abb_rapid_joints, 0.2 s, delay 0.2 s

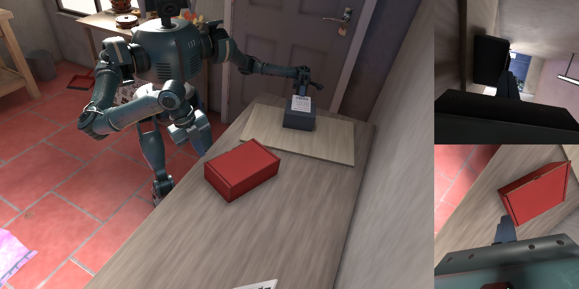R joints 77 29 -52 88 -102 101 -126, 541 -112 152, 18 29 -94, 0 96 29, 0. L joints 152 137 -134 95 -42 72 -172, 364 463 91, 73 -69 1, -1 0 100, 0. Torso joints 279. Base. Camera 1118 -386 742, -65 37 -66, 48 88 2
T_ROB_R: MoveAbsJ [76.7,28.5,-52.2,87.6,-102.4,100.6,-126.2], vmax, fine, tool0;
T_ROB_R: g_MoveTo 0.0;
T_ROB_L: MoveAbsJ [151.5,137.3,-133.9,94.5,-42.2,72.2,-171.5], vmax, fine, tool0;
T_ROB_L: g_MoveTo 0.0;
Set_torso [279.4];
Set_base [0.0,0.0,0.0];

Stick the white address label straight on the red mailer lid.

T_ROB_R: MoveAbsJ [84.2,13.0,-56.4,57.9,-104.1,96.1,-145.3], vmax, fine, tool0;
T_ROB_R: g_MoveTo 0.3;
T_ROB_L: MoveAbsJ [147.8,134.6,-126.6,99.2,-40.3,70.7,-164.7], vmax, fine, tool0;
Set_base [0.2,-0.1,0.0];
